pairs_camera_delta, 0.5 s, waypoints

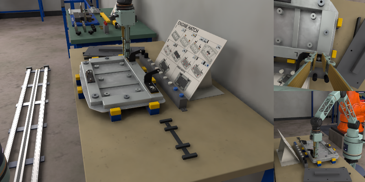R -60 -224 1374, 1 88 48, -28 -46 84, 22. Camera 558, 0 -88 -48

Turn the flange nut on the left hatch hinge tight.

position x=+22 y=-2 z=+5 rotation rx=+0.0 ry=-0.2 rz=+0.4
